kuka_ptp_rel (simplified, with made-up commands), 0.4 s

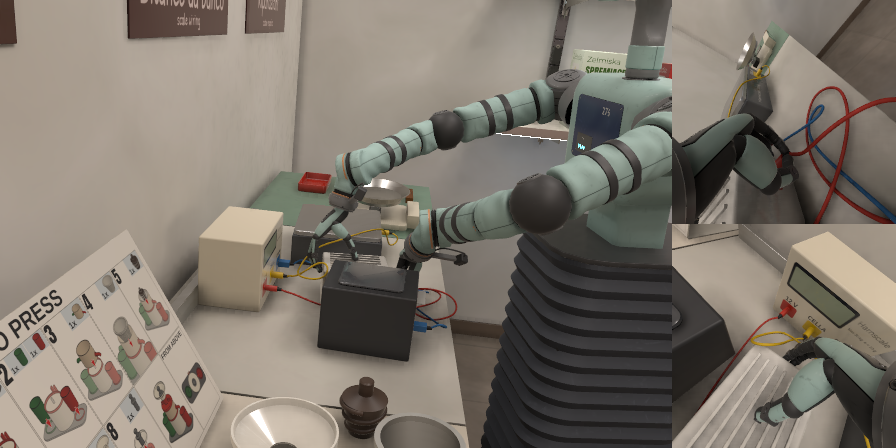R joints 73 17 -70 45 92 -69 70, 588 -16 85, -38 27 -89, 92 -4 -40, 67, tips 13 0 105, 18 79 105, 4 80 105. L joints 66 33 -90 89 69 -31 -1, 442 -13 33, 19 0 -98, -10 99 -2, 0, tips 14 -30 91, 16 -45 92, 5 -37 54. Torso joints 305. Base. Camera 708 1202 574, -9 -95 -31, -99 6 8

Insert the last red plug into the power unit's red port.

R: PTP_REL {A1 -0.30, A2 0.65, A3 -0.23, A4 1.48, A5 -0.34, A6 -0.05, A7 0.95}
R: GRIP(53.1)
L: PTP_REL {A1 0.59, A2 -0.25, A3 -0.46, A4 -1.14, A5 1.73, A6 0.76, A7 -1.69}
L: SET_thumb({thumb_x 1.6, thumb_y -6.1, thumb_z -3.5})
L: SET_index({index_x 2.5, index_y 6.0, index_z -4.0})
